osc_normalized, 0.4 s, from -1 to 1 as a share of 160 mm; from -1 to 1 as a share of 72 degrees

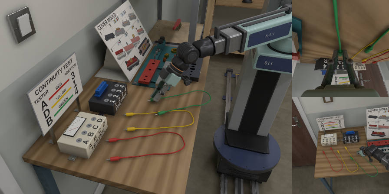R 472 -526 28, 36 -47 -81, 79 61 0, 13. Base. Camera 1261 -314 661, -75 -24 -61, -30 95 -1

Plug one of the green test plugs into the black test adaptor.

[-0.023, -0.042, 0.341, -0.159, 0.207, 0.238, 0.99, 0.000, 0.000, 0.000]
